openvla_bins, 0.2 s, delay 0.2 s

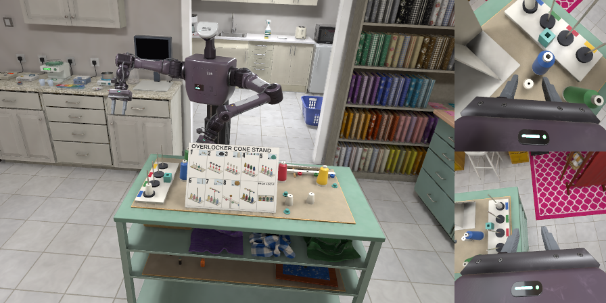R -571 -204 1746, -8 99 -13, -100 -7 5, 46. L -157 39 1799, -46 88 11, -58 -40 71, 50. Base. Camera 1808, 4 -89 -46

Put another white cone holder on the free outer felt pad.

128 128 128 128 128 128 107 129 138 135 128 108 119 117 128 128 128
